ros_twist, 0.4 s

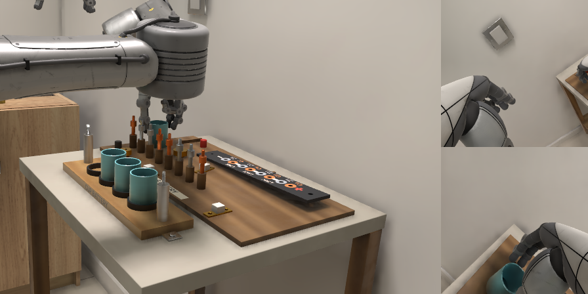R 667 104 61, 0 0 -100, 99 16 0, 55, tips 13 15 134, 25 87 136, 7 87 135, -11 43 71. L 540 342 305, 0 0 -100, -100 0 0, 104, tips 9 10 133, 25 -112 135, 6 -113 135, -11 -113 131. Base. Camera 111 -868 343, 58 76 -28, 81 -59 7

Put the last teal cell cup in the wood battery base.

right_twist: {linear: {x: 0.000, y: 0.000, z: -0.004}, angular: {x: 0.00, y: 0.00, z: 0.00}}
right_gripper: {position: 0.053}
right_thumb: {thumb_x: -0.001, thumb_y: 0.004, thumb_z: 0.000}
right_index: {index_x: 0.000, index_y: -0.005, index_z: 0.000}
right_middle: {middle_x: 0.000, middle_y: -0.003, middle_z: 0.000}
right_ring: {ring_x: 0.000, ring_y: 0.000, ring_z: 0.000}
left_twist: {linear: {x: 0.000, y: 0.000, z: 0.000}, angular: {x: 0.00, y: 0.00, z: 0.00}}
left_gripper: {position: 0.104}
left_thumb: {thumb_x: 0.000, thumb_y: 0.000, thumb_z: 0.000}
left_index: {index_x: 0.000, index_y: 0.000, index_z: 0.000}
left_middle: {middle_x: 0.000, middle_y: 0.000, middle_z: 0.000}
left_ring: {ring_x: 0.000, ring_y: 0.000, ring_z: 0.000}
cmd_vel: {linear: {x: 0.000, y: 0.000}, angular: {z: 0.000}}
